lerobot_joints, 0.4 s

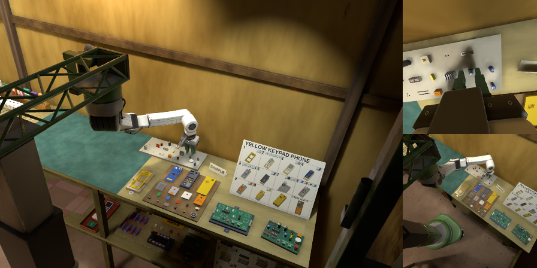R joints -29 53 79 73 -45 -82 -45, 866 -127 906, 14 1 -99, 6 -100 0, 25. Torso joints 591. Base. Camera -507 -770 2084, 76 32 -57, 43 -90 7
{"j1.pos": -28.9, "j2.pos": 52.5, "j3.pos": 79.2, "j4.pos": 72.6, "j5.pos": -45.4, "j6.pos": -82.0, "j7.pos": -44.8, "grip.pos": 27, "t1.pos": 591.0, "forward.pos": 0.0, "left.pos": 0.0, "turn_left.pos": 0.0}

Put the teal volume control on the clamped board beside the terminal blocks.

{"j1.pos": -27.9, "j2.pos": 51.5, "j3.pos": 80.5, "j4.pos": 68.9, "j5.pos": -45.3, "j6.pos": -78.2, "j7.pos": -43.2, "grip.pos": 27, "t1.pos": 592.0, "forward.pos": 0.0, "left.pos": 0.1, "turn_left.pos": 0.0}
